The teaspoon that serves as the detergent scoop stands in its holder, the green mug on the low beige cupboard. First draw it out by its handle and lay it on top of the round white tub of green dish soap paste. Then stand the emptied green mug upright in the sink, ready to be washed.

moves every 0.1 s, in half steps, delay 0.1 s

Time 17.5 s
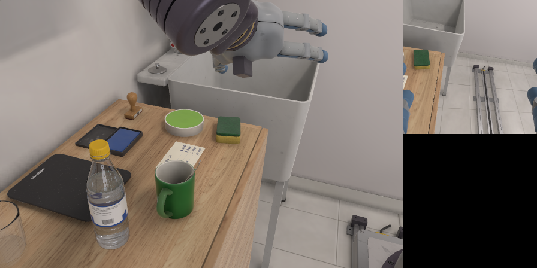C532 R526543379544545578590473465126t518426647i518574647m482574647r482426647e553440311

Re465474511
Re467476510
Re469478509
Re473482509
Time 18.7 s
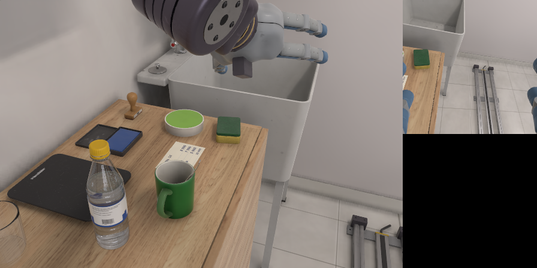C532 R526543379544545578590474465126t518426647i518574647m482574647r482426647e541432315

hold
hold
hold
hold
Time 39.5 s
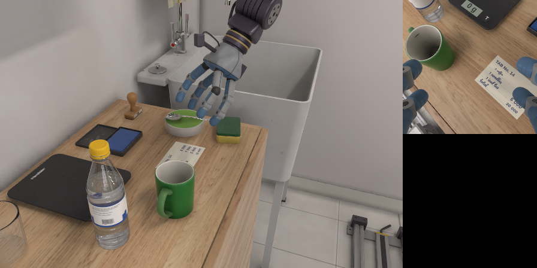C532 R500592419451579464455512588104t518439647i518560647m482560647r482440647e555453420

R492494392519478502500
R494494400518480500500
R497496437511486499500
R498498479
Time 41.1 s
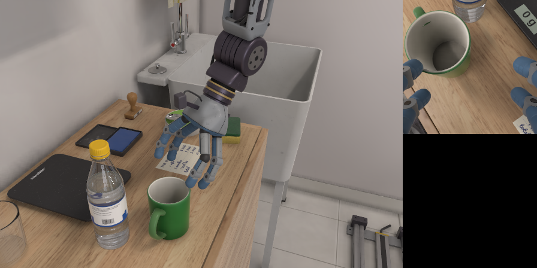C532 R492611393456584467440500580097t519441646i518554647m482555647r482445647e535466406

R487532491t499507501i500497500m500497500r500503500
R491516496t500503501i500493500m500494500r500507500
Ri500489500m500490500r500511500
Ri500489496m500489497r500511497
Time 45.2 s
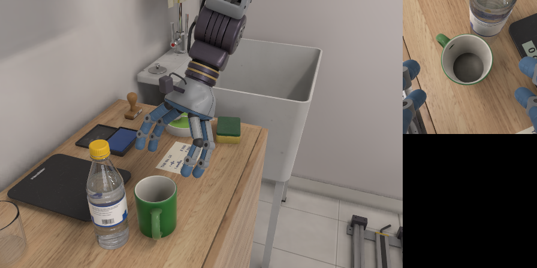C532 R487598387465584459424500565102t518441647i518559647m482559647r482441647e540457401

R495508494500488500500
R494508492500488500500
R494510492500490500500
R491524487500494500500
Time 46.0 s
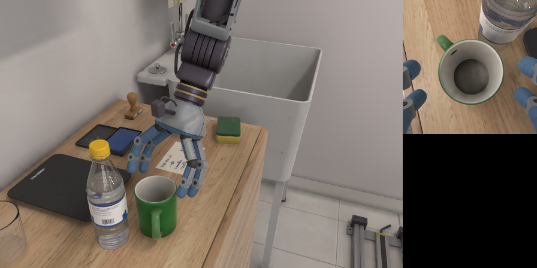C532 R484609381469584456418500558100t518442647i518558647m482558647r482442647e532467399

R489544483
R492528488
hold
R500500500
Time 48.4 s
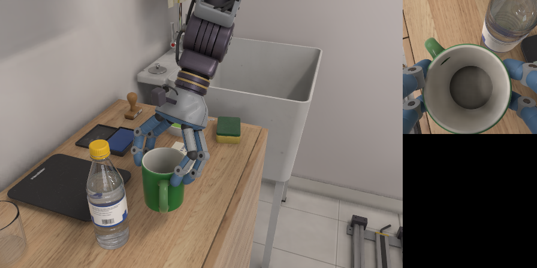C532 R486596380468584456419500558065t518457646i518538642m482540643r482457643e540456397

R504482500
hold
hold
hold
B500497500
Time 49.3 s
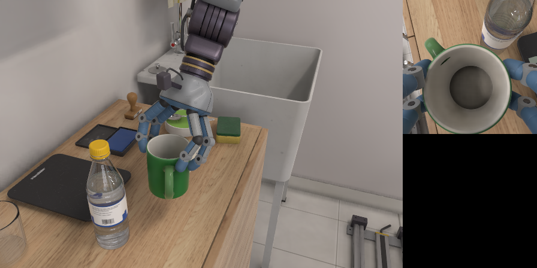C532 R488594385469584456419500558065t518457646i518538642m482540643r482457643e543455403

B500461500
B499455500
B499450499
B500444499
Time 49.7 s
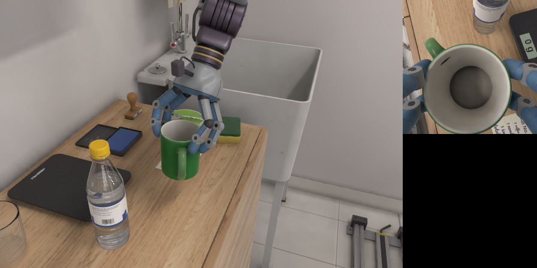C532 R494594401469584456419500558065t518457646i518538642m482540643r482457643e550455420

B500439500
B499435500
B499432500
B500429500
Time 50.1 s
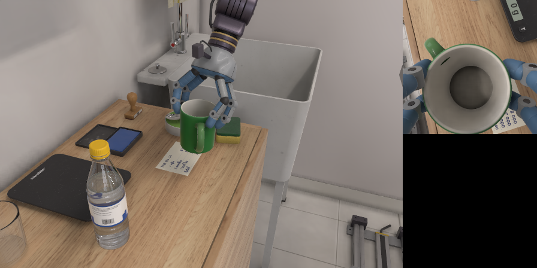C532 R503594426468584456419500558065t518457646i518538642m482540643r482457643e559455445

B500427500
B499426499
R500498500 B499425499
B500425500
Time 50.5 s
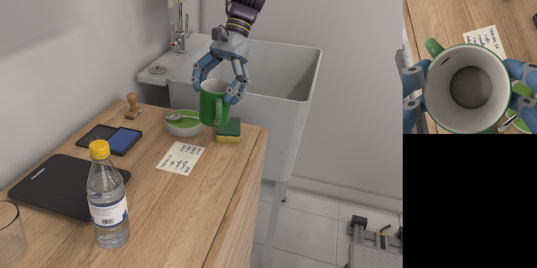C532 R513594455468584456419500558065t518457646i518538642m482540643r482457643e569455475

B500426500
B499428500
B500430499
B500433499
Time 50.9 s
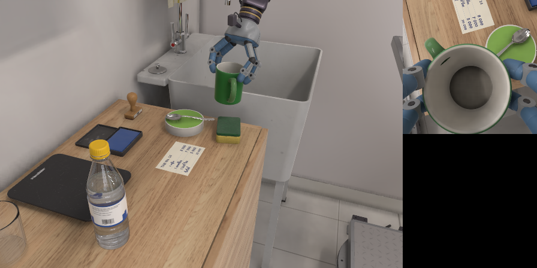C532 R524594484468584456419500558065t518457646i518538642m482540643r482457643e580455504

B499437500
B500442500
B500447500
B500452500
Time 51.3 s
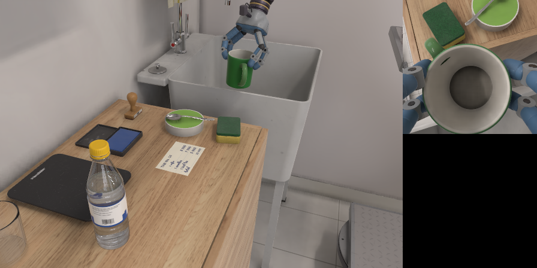C532 R532594509468584456419500558065t518457646i518538642m482540643r482457643e588455527

B500458500
B500464499
B500471499
B500478500
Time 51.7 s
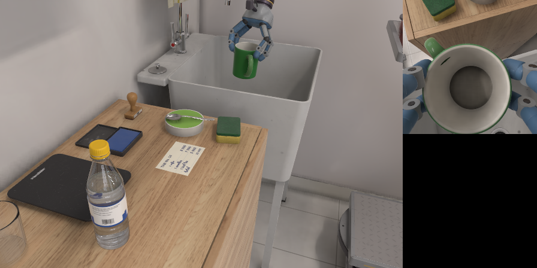C532 R538594525468584456419500558065t518457646i518538642m482540643r482457643e593455542

B500486500
B500493500
hold
hold
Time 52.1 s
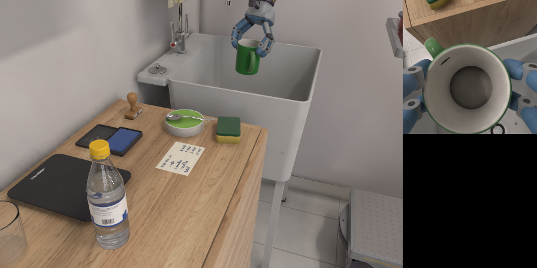C532 R540594530468584456419500558065t518457646i518538642m482540643r482457643e595455546

hold
hold
R504508543
R505520585
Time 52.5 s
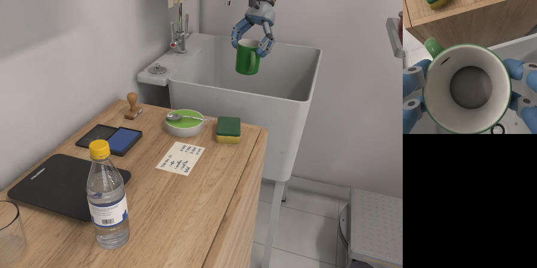C532 R540594530468584456419500558065t518457646i518538642m482540643r482457643e595455547

R506532600499500498500
R506540582499500498500
R504562556499500498500
R503584528
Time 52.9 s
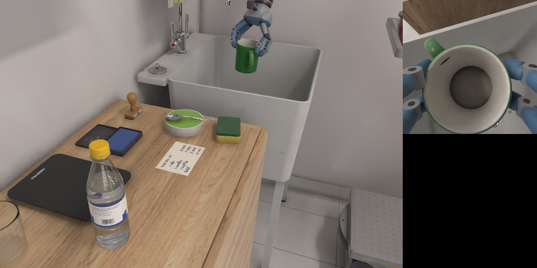C532 R542602549469584455419501558065t518457646i518538642m482540643r482457643e593464561

R500600509
R501604502
R500606500499500498500
R502606499
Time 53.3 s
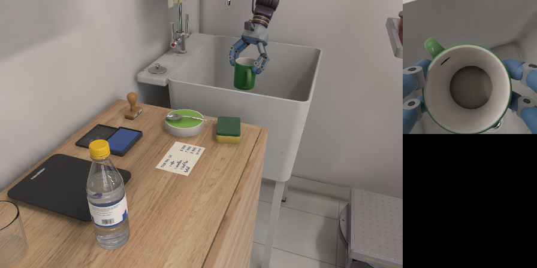C532 R542623551470584455419502558065t518457646i518538642m482540643r482457643e584483566

R503606501i500480496
R503604501
R500604500499502498500
R500606500
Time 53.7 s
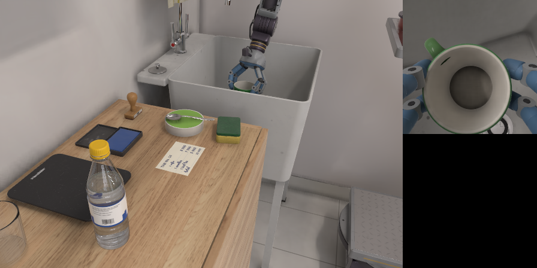C532 R542645551471584454419503558065t518457646i518538642m482540643r482457643e579504569

R500606500
R503604501502500499500
R503596501
R500584500500500500500
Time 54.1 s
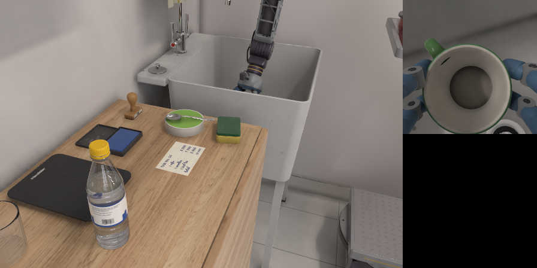C532 R542668551472584454419504558065t518457646i518538642m482540643r482457643e577526570

R500562500
R500544500
R501528502
R501518502
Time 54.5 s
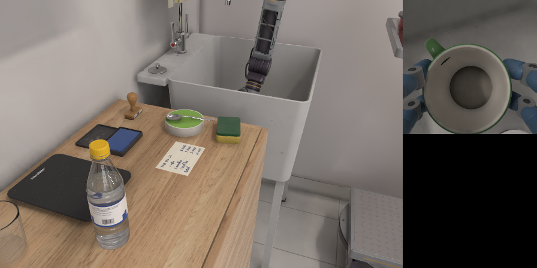C532 R542681551471584454419504558065t518457646i518538642m482540643r482457643e578537569

R500514500
R498512501
R500508500
hold
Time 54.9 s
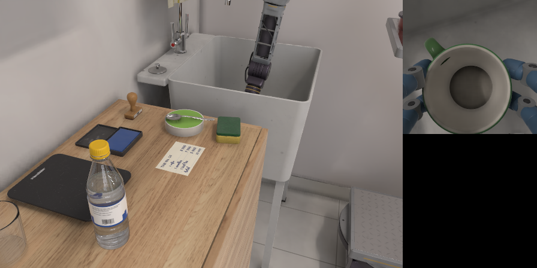C532 R542683551471584454419504558065t518457646i518538642m482540643r482457643e578539569

hold
R502506499t500507500i500490499m500488498r500514498
Rt500499500i500499500m500499500r500500501
Ri500500501m500500501r500500501
Ri500501502m500501502r500500502
Rt500500501i500501503m500501503r500500503
Rt500499500i500501503m500500503
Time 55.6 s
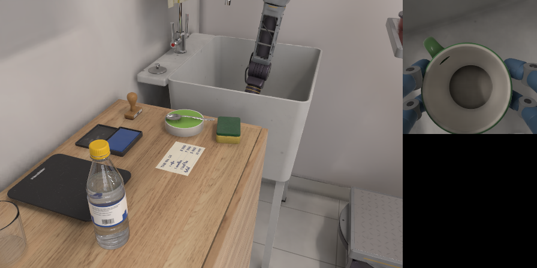C532 R542684551471584454419504558070t519455646i518541643m482543644r482454644e578539569

R500502500t500495501i500504504m500504503r500496502
Rt500491500i500510502m500510502r500493500
Rt500490500i500512501m500512501r500491500
Rt500490500i500513500m500512500r500490500
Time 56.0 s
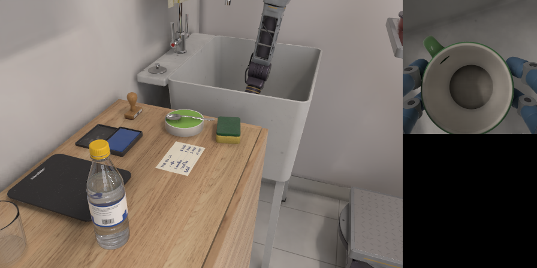C532 R542684551471584454419504558084t519448647i518548647m482550648r482450647e578540569

Rt500493500i500511500m500509499r500491500
hold
hold
hold
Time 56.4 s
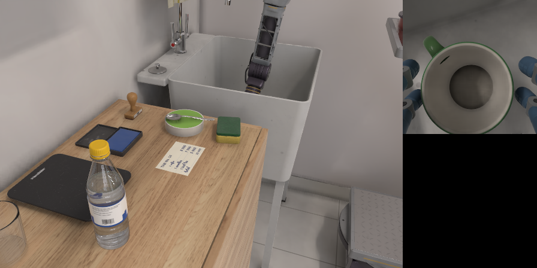C532 R542684551471584454419504558104t519440647i518560647m482560647r482440647e578540569

hold
hold
R503484505
R510454515
R514430522i500500499
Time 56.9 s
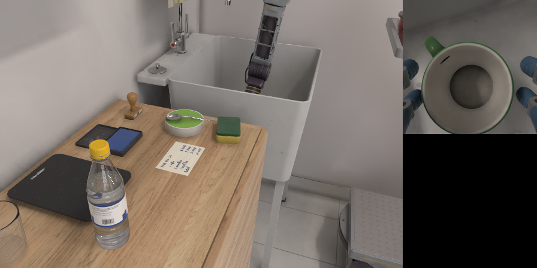C532 R542682551471584454419504558105t519439647i518560647m482560647r482439647e578535571

R515424526
R514422524499500498500
R512416519
R506408512
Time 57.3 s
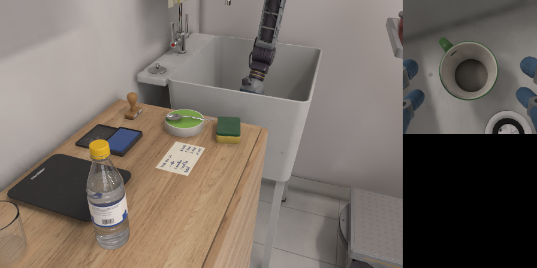C532 R545665556471584454419504559105t519439647i518560646m482560647r482439647e580518575

R504400507
R501394502
R500390500
R499390498
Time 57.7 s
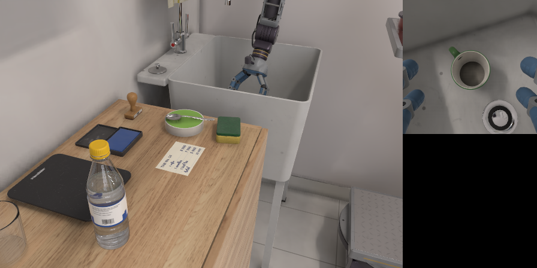C532 R546644558471584454419504559105t519439647i518560646m482560647r482439647e583497574

R499390498
R499390498
R498390501
R498390501
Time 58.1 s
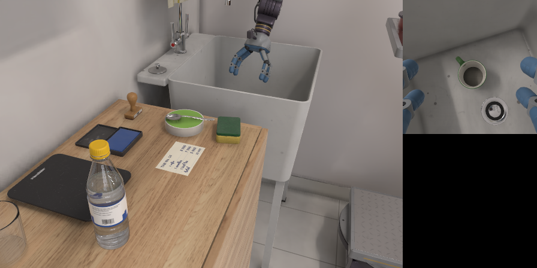C532 R546621558471584454419504559105t519439647i518560646m482560647r482439647e590476570

R498390501
R500414500
R500458500
hold
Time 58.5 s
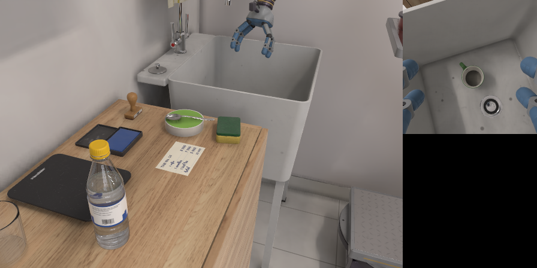C532 R546601558471584454419504559105t519439647i518560646m482560647r482439647e597462566

hold
hold
hold
hold
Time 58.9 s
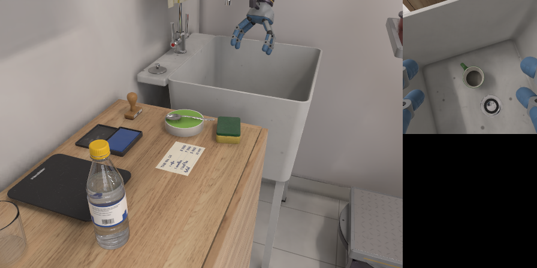C532 R546601558472584454419505559105t519439647i518560646m482560647r482439647e597462566

hold
hold
hold
hold
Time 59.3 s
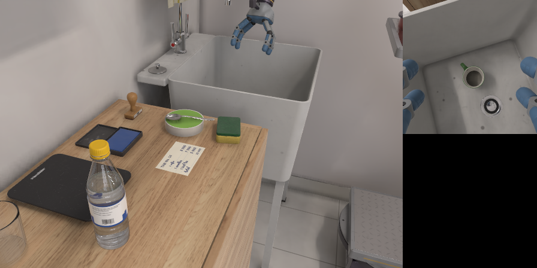C532 R546601558472584454419505559105t519439647i518560646m482560647r482439647e597463566

done
